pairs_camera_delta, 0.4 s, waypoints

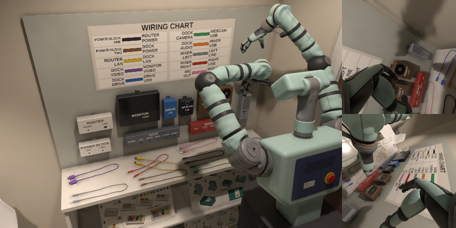R 409 -326 1256, 12 50 86, -98 19 3, 81, tips 13 -10 103, 18 89 104, 3 90 105. L 358 -104 1271, -29 79 53, -2 55 -83, 26, tips 13 -12 91, 13 -64 92, 5 -37 63. Base. Camera 921, 1 -88 -48

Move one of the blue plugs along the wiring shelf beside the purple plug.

R: position x=+0 y=+0 z=+1 thumb thumb_x=+0 thumb_y=+0 thumb_z=+0 index index_x=+0 index_y=+0 index_z=+0 | L: position x=-3 y=+38 z=+74 rotation rx=+2.3 ry=+7.4 rz=+19.4 grip=-9 thumb thumb_x=+1 thumb_y=-5 thumb_z=-1 index index_x=+1 index_y=+7 index_z=+0 middle middle_x=+0 middle_y=+0 middle_z=+0
